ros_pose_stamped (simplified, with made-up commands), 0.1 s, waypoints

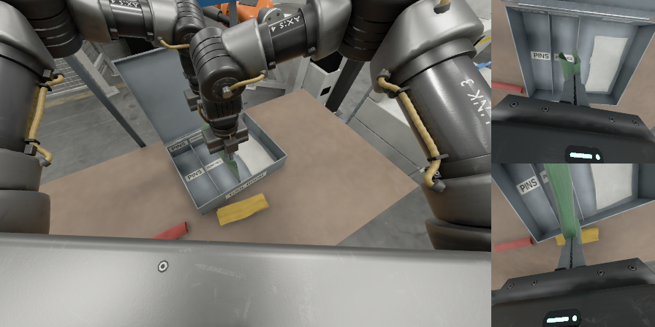R 409 64 1063, -1 0 -100, 47 -88 0, 1. L 570 148 1062, -1 1 -100, 47 -89 -1, 2. Base. Head 2 58. Camera 119 3 1493, 53 2 -85, 4 -100 0
right_pose: {position: {x: 0.4095, y: 0.0644, z: 1.0635}, orientation: {x: -0.970, y: -0.242, z: 0.004, w: 0.001}}
right_gripper: {position: 0.0014}
left_pose: {position: {x: 0.5700, y: 0.1484, z: 1.0624}, orientation: {x: -0.971, y: -0.240, z: 0.002, w: 0.003}}
left_gripper: {position: 0.0016}
base: {forward: 0.0000, left: 0.0000, turn_left: 0.000}
head: {pan: 0.036, tilt: 1.013}

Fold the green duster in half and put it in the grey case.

right_pose: {position: {x: 0.4094, y: 0.0637, z: 1.0635}, orientation: {x: -0.970, y: -0.242, z: 0.004, w: 0.000}}
right_gripper: {position: 0.0000}
left_pose: {position: {x: 0.5702, y: 0.1489, z: 1.0625}, orientation: {x: -0.971, y: -0.241, z: 0.001, w: 0.003}}
left_gripper: {position: 0.0001}
base: {forward: 0.0004, left: 0.0000, turn_left: 0.000}
head: {pan: 0.038, tilt: 1.013}
